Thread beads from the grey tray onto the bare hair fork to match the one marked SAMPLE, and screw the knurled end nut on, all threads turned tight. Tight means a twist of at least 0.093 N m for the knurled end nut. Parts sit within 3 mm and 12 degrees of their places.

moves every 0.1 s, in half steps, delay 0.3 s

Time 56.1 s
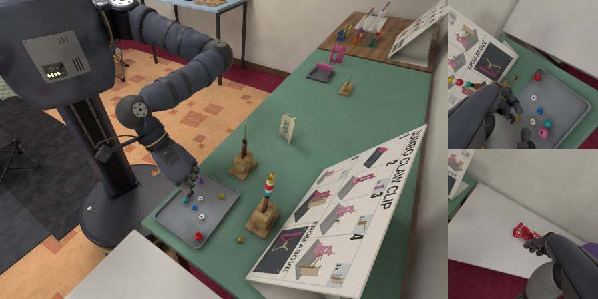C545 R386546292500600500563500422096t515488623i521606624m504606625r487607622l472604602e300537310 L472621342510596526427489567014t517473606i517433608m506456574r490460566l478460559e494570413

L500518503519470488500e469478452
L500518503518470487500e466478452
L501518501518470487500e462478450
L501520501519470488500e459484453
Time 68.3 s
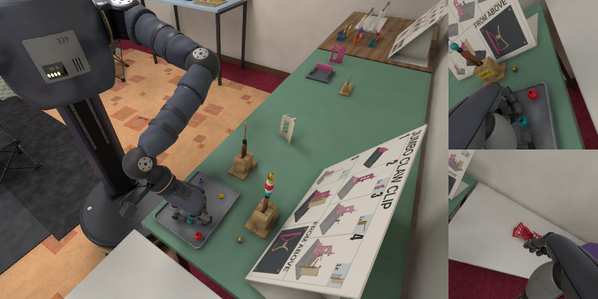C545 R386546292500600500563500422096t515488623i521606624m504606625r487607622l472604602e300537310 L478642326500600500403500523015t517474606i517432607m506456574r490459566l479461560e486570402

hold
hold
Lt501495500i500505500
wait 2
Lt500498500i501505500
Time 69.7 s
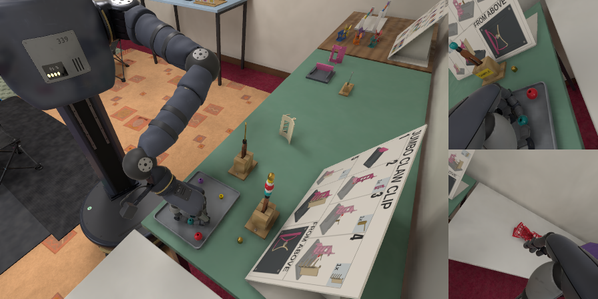C545 R386546292500600500563500422096t515488623i521606624m504606625r487607622l472604602e300537310 L478642326500600500403500523006t518469606i518440607m506456573r490459565l479461559e486570402

L505440506500504500500m500500497e518456511
L511418515500510500500m500500497r500500497e530444527
L522406526500516500500i501505498m500500497r500500497l500500498e539436543
L531408539499520501500
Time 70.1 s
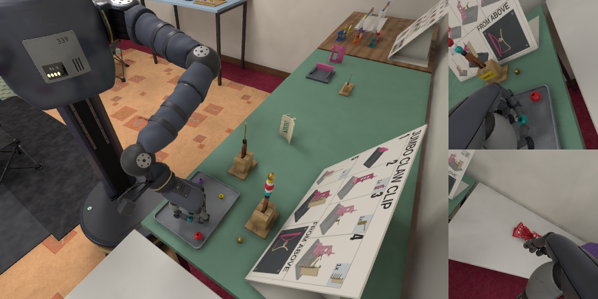C545 R386546292500600500563500422096t515488623i521606624m504606625r487607622l472604602e300537310 L478635326500600500403500524004t518467606i518440607m506456569r491460561l479460555e487566403

L538416550499526501500m500500497r499499497l500500498
L544424557499528501500
L549428561499530501500m500500497l500499499
L550428563500532503500e533456606
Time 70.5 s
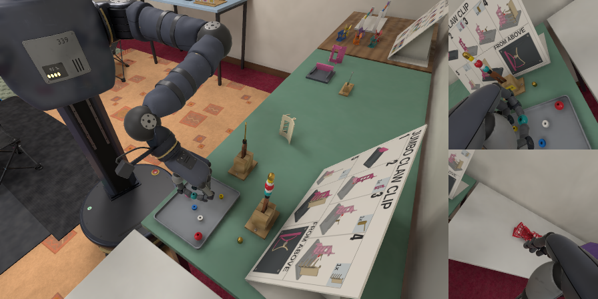C545 R386546292500600500563500422096t515488623i521606624m504606625r487607622l472604602e300537310 L484615334500600499408500538004t518467606i519440608m506456566r491460558l479460553e497554416

L553434566501532501500m500499498r500499499l500499499
L555442569499530501500
L558454574499526501500
L562466579499524501500r500499499l500499499
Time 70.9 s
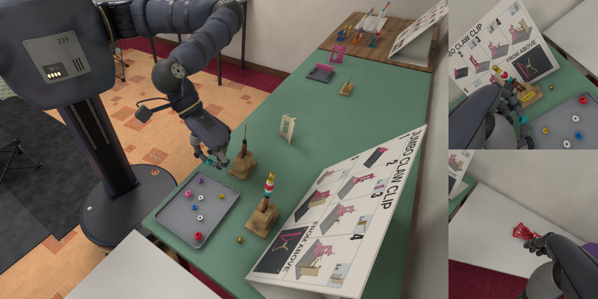C545 R386546292500600500563500422096t515488623i521606624m504606625r487607622l472604602e300537310 L494600347499600499419500558004t518467606i519440608m506456563r490459557l479459552e504546439

L562480579500518500500
L558494574500512500500e489502592
L549502561
L535504544501502501500
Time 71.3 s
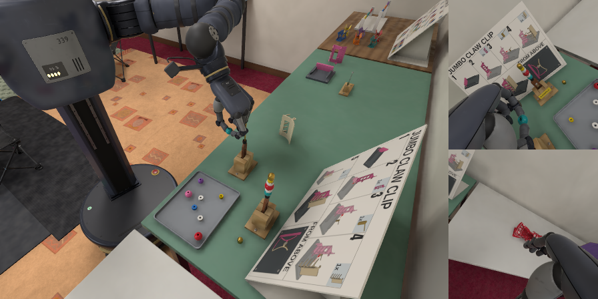C545 R387546293500600500563500422096t515488623i521606624m504606625r487607622l472604602e300537310 L507592364498600498430500572004t518467606i519440608m506455562r490458556l478458551e505547463

L522504526
L510504510500500500500
hold
hold
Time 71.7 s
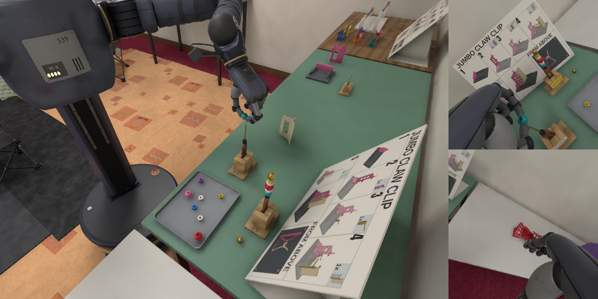C545 R386546293500600500563500422096t515488623i521606624m504606625r487607622l472604602e300537310 L515592374498600498432500574004t518467606i519440608m506455562r490457556l478458550e503548474

hold
L500514500
L500526500
L501528501
L501522501
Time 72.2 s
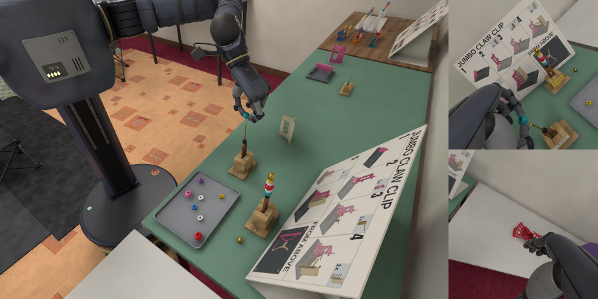C545 R386546292500600500563500422096t515488623i521606624m504606625r487607622l472604602e300537310 L515592374498600498432500574004t518467606i519440608m506455562r490457556l478458550e503548475

L500524500
L500532500
L500546500
L500558500
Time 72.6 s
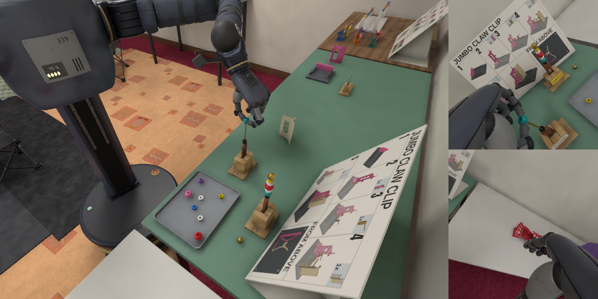C545 R386546292500600500563500422096t515488623i521606624m504606625r487607622l472604602e300537310 L515597374498600498432500573004t518467606i519440608m506455562r490457556l478458550e503550475

L500556500
L500544500
L500526500
hold
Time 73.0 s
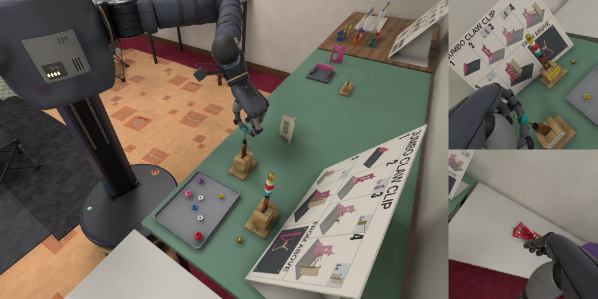C545 R386546292500600500563500422096t515488623i521606624m504606625r487607622l472604602e300537310 L515607374498600498432500574004t518467606i519440608m506455562r490457556l478458550e503553474

hold
hold
L500504500t500499500i500503499
L500506500t499500500i500501500
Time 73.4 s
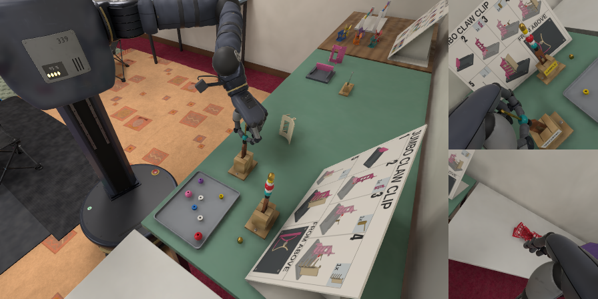C545 R386546292500600500563500422096t515488623i521606624m504606625r487607622l472604602e300537310 L515611374498600498432500573004t518467606i519440608m506455562r490457556l478458550e503554474

Lt500502500i500499500
Lt500503500i500497500
Re503496500 L499482501t500504499i500496499e500484503
L499456501t500505501i499494500m500501503r500501502l500501501
L500426500t500503500m500501506r500503503l501502505
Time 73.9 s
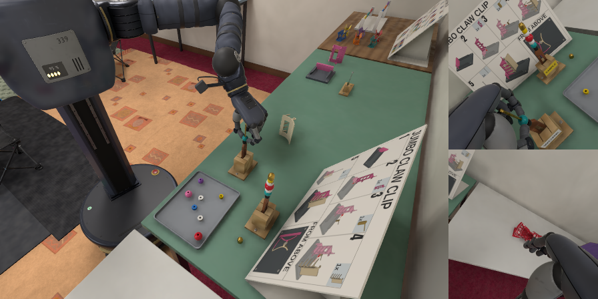C545 R386546292500600500563500422096t515488623i521606624m504606625r487607622l472604602e300537310 L515612374498600498432500573007t517469606i518439608m506455562r490457556l478458550e503554474

L497410497500502500500m500500507r500502506l500502504
L485414481500512500500m500500506r500501504l501502506
L473434462500522500500m500500506r500500503
L464468443501530499500r500500502l501500504
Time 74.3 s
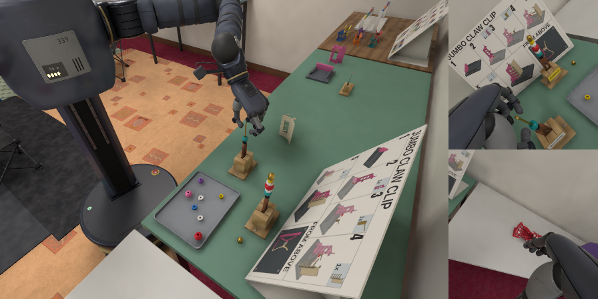C545 R386546292500600500563500422096t515488623i521606624m504606625r487607622l472604602e299537310 L515598374498600497432500574014t517473606i517433608m506456568r490460559l478460554e503549475

L457498436501534499500r500500502l500500502e509488448
L459516438500536500500m500500501r500500502l500500502e506488448
L461520443500536500500r500500502e505496449
L465524448499536499500r500500502
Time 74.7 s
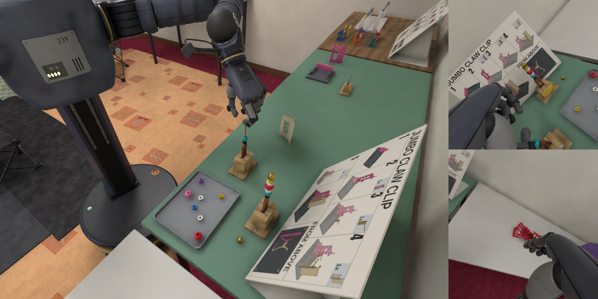C545 R386546292500600500563500422096t515488623i521606624m504606625r487607622l472604602e299537310 L508589364498600499449500586014t518473606i517433608m506456573r490460563l479461559e504546466

L466530452499536499500m500500501r500500502
L469534455500536500500
L471536456500536500500
L472540458499536499500
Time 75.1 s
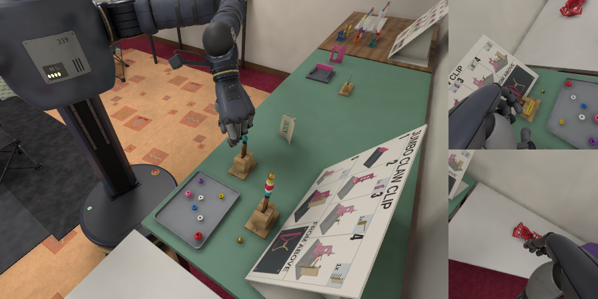C545 R386546292500600500563500422096t515488623i521606624m504606625r487607622l472604602e300537310 L500594352498600499474500596014t518473606i517433608m506456574r490460565l479461560e505547456

L472544461499536499500
L473546462499536499500
L473548462500536500500
L472554461500536500500e492522450
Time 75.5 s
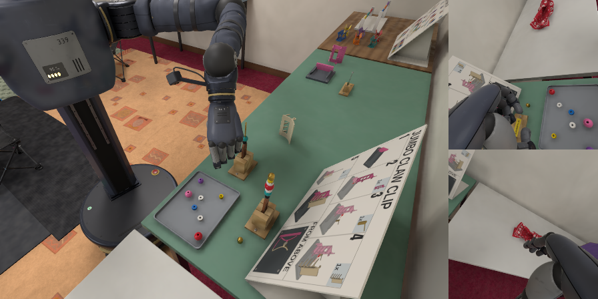C545 R386546292500600500563500422096t515488623i521606624m504606625r487607622l472604602e300537310 L494602343499600500500500600014t518473606i517433608m506456574r490460566l479461560e505551446

L472560458499536499500
L473570459499534499500
L475582464500532497500
L480586472499524499500
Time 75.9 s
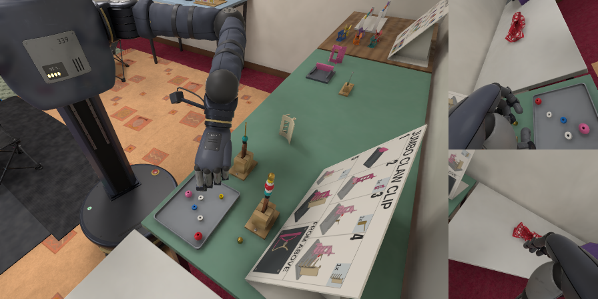C545 R386546292500600500563500422096t515488623i521606624m504606625r487607622l472604602e299536310 L488613334499600500527500596014t518473606i517433608m506456574r490460566l479461560e504557435

L487584482500512500500
L495566491500504500500e489526483
L499544496e495512491
L500524500
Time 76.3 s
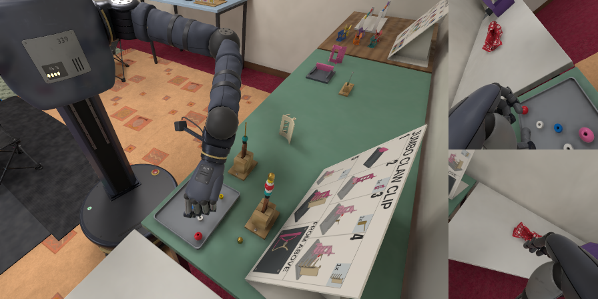C545 R386546292500600500563500422096t515488623i521606624m504606625r487607622l472604602e299537310 L484630328500600501543499590014t517473606i517433608m506456574r490460566l479461560e500568426

hold
hold
hold
L500514500
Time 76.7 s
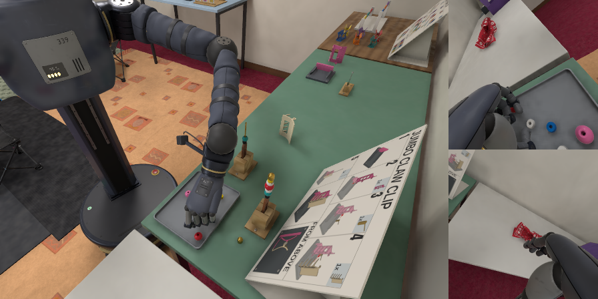C545 R386546292500600500563500422096t515488623i521606624m504606625r487607622l472604602e300537310 L484636328500600500544500590014t517473606i517433608m506456574r490460566l479461560e499571425

L500526500
L500532500
L500526500
L500516500
L500506500
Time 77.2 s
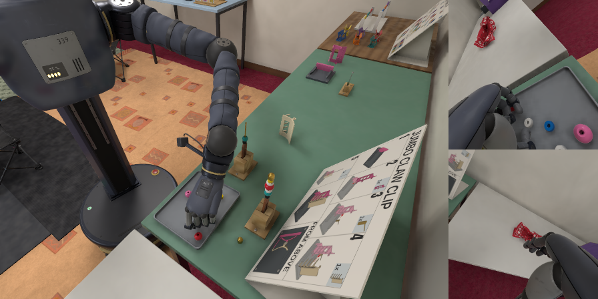C545 R386546292500600500563500422096t515488623i521606624m504606625r487607622l472604602e300537310 L484639328500600501543499590014t517473606i517433608m506456574r490460566l479461560e498573425

hold
hold
Lt500495500i500505500
hold
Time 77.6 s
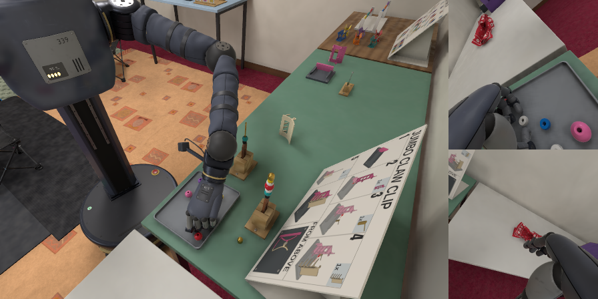C545 R386546292500600500563500422096t515488623i521606624m504606625r487607622l472604602e300537310 L484642328500600500543500590014t517473606i517433608m506456574r490460566l479461560e498574424

Li501505500
Li501505500
Lt500499500i501505500
Lt500499500i500505500
Lt500497500i500505500
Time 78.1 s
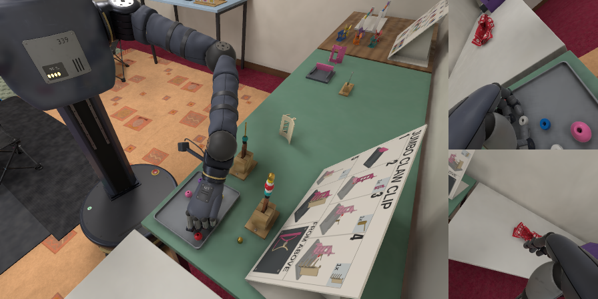C545 R386546292500600500563500422096t515488623i521606624m504606625r487607622l472604602e300537310 L484642328500600500543500590006t518468606i518438608m506456574r490460566l479461560e498574424

Lt500500499i500502499
Lt501498498i501503497m500500497r500499498l500500498
Lt501497498i501504497r500500497l501500497
L500490500t501495498i501505498m500500497
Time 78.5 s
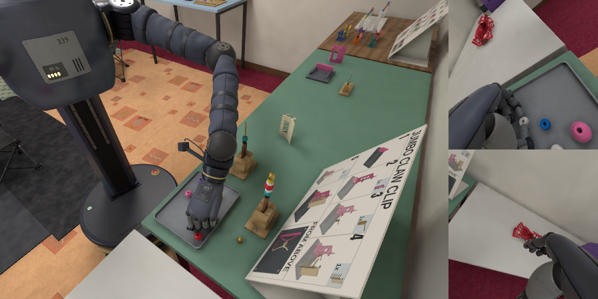C545 R386546292500600500563500422096t515488623i521606624m504606625r487607622l472604602e300537310 L484642328500600500543500590004t517468607i518442609m506456574r490460566l479461560e498574424

L501464501m500500497r500500497l501499497
L504436504500492500500m500500497r500500497
L508416514500478500500t499496498m500500497l501500498e523438533
L513412523499468501500m500500497r500500497l500500498e524430538
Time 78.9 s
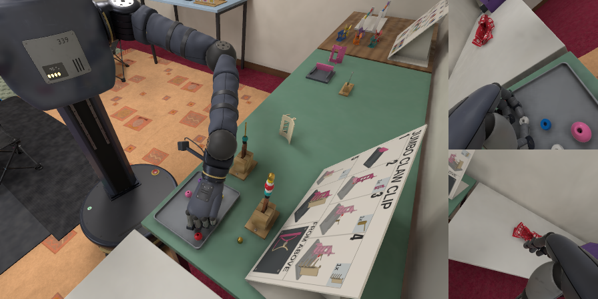C545 R387546292500600500563500422096t515488623i521606624m504606625r487607622l472604602e300537310 L484638328500600500543500590003t518467606i518442608m506456571r490460563l479461557e498572425

L519420529499464501500
L521436532500462503500m500500497r500499497l500500498
L524446532501462501500
L526450534501462501500m500500497r499499498l500499498
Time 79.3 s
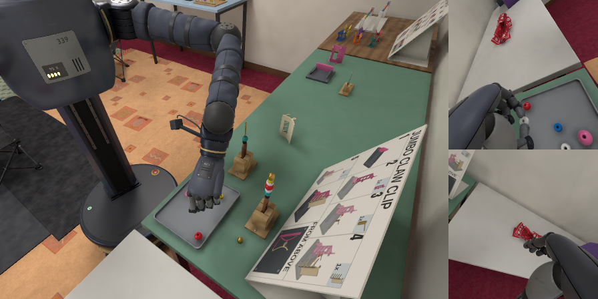C545 R386546293500600500563500422096t515488623i521606624m504606625r487607622l472604602e299537310 L486620332500600499524501597003t518467606i518442609m507456567r490460559l479460554e503560433

L524454535501462501500
L523456536500460503500
L523456536499460501500m500499499r500499499l500499499
L525456536500462500500
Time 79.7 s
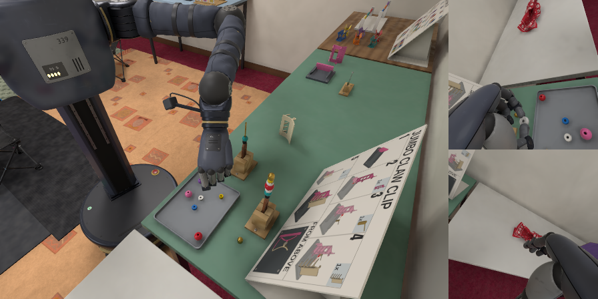C545 R386546292500600500563500422096t515488623i521606624m504606625r487607622l472604602e299537310 L492609339499600500496500600003t518467606i518442609m507456564r490459557l479460552e505553442

L527460538501462501500
L528462542501462501500e500472538
L532464547501462501500
L536468554501462501500
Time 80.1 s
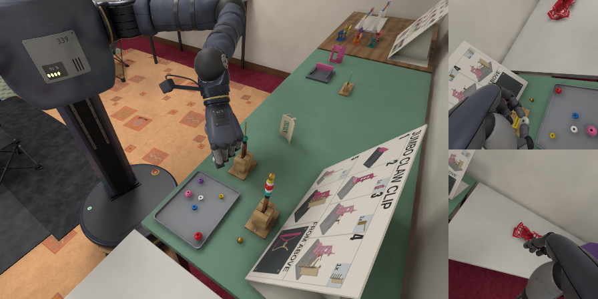C545 R386546292500600500563500422096t515488623i521606624m504606625r487607622l472604602e299537310 L497599347498600498468501595003t518467606i518442609m507455563r490458556l478459551e506549450

L541476562501462501500
L547484571500466500500
L551492576500474500500
L547500568500486500500
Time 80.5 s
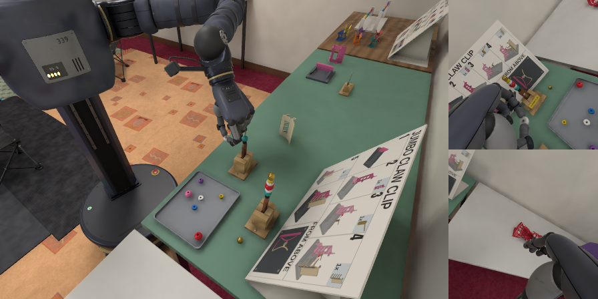C545 R386546292500600500563500422096t515488623i521606624m504606625r487607622l472604602e299537310 L505592359498600498442500582003t518467606i518442609m507455563r490458556l478459551e505546460

L533504551501494501500
L520506531
hold
hold
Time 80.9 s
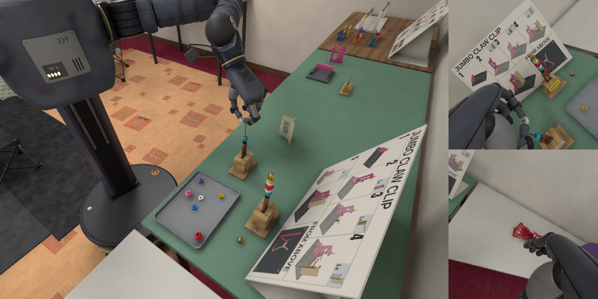C545 R387546293500600500563500422096t515488623i521606624m504606625r487607622l472604602e299537310 L514591373498600497432500573003t517467606i518442609m507455563r490458556l478459551e503547473

hold
hold
L501514501
L503526500
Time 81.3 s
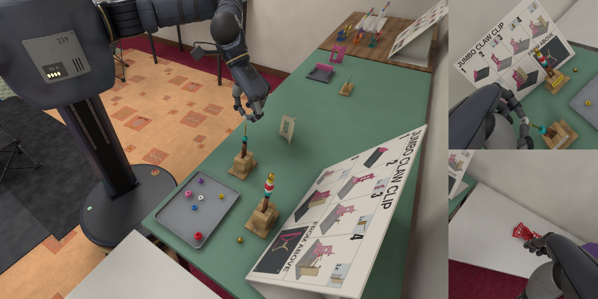C545 R386546292500600500563500422096t515488623i521606624m504606625r487607622l472604602e299537310 L515591374497600498432500573003t517467606i518442609m507455563r490458556l478459551e503548474

L503528500e500500503
L501520501e499494501
L500516500
L499520501
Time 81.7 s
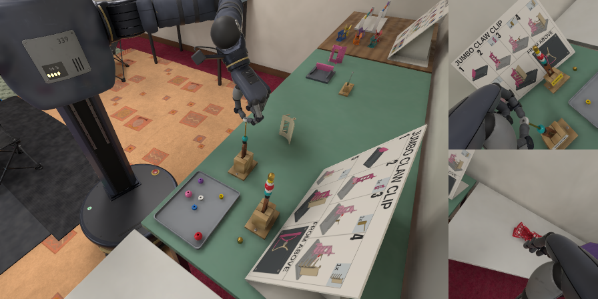C545 R386546292500600500563500422096t515488623i521606624m504606625r487607622l472604602e299537310 L515595374497600498432499573003t517467606i518442609m507455563r490458556l478459551e503548474

L500534500
L500548500
L500546500
L500538500
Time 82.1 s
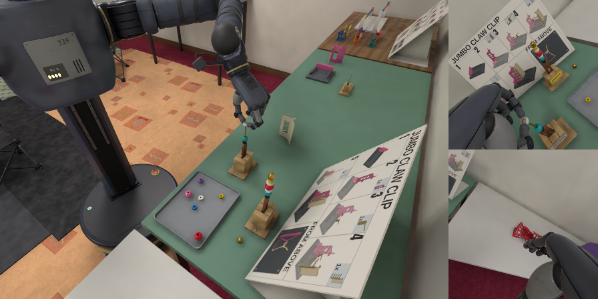C545 R386546292500600500563500422096t515488623i521606624m504606625r487607622l472604602e300537310 L515600374497600498432500574003t517467606i518442609m507455563r490458556l478459551e503549475

L500522500
hold
hold
L500504500t500498499i501504498r500499500
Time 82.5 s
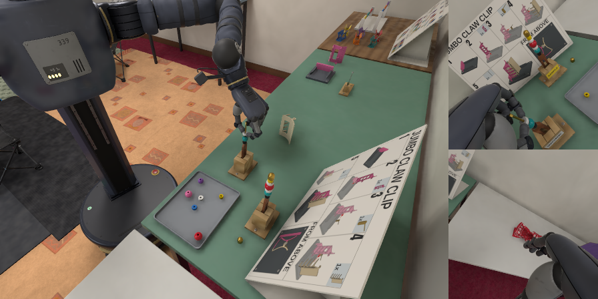C545 R387546292500600500563500422096t515488623i521606624m504606625r487607622l472604602e300537310 L515607374497600498432500573003t517467606i518442609m507455563r490458556l478459551e503551474

L500506500t500499499i500502499
L500508500t500501500i500499500r500501500
L500502500t500503500i500498500r500501500
L499482501t500504501i500496500
L499458501t500505500i500496500
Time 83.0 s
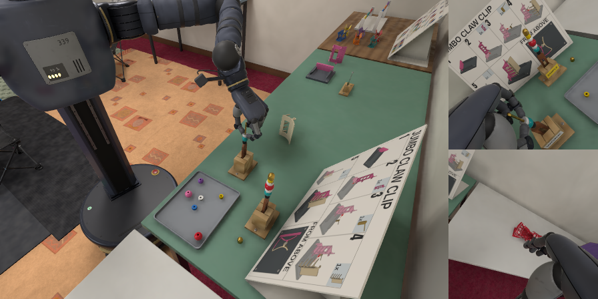C545 R386546292500600500563500422096t515488623i521606624m504606625r487607622l472604602e300537310 L515608374497600498432500573004t518467606i518441609m507455563r490458556l478459551e503552474

L500430500t500504500i499493499m500501505r500500503l500500503
L497414494m500502507r500501504l500501503
L483430470500506500500m500502508r500501508l501502506e505470470
L467460438501512499500m500500506l500501504e511470441
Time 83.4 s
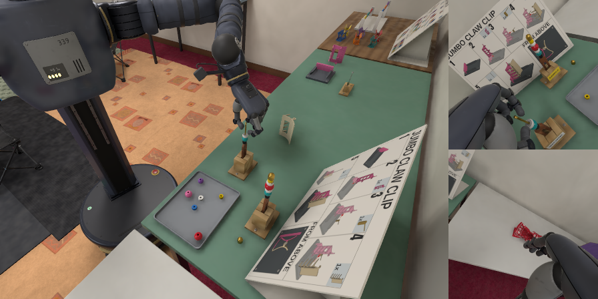C545 R386546292500600500563500422096t515488623i521606624m504606625r487607622l472604602e300537310 L515599374497600498432500573011t517472607i518436608m507455564r490458557l478459551e503550475

L457490418501518499500m500499504l500500503e512478421
L453512410501522499500r500500502l500500502
L453526410499526499500
L454536415499528499500m500500501r500500501
